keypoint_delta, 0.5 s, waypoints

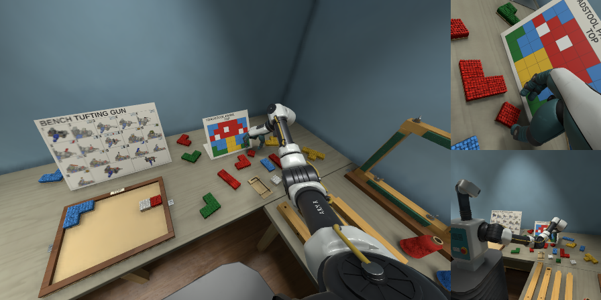R 172 531 595, 0 100 0, -95 0 32, 49, tips 15 15 124, 24 78 125, 6 79 125, -10 40 66, -22 39 60. Base. Head -26 38. Camera 600, 3 69 72, 100 -5 0

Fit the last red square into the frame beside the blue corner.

R501539499504500498495500501t500499500i500500500m500500500r500500500l500501500 B500500500
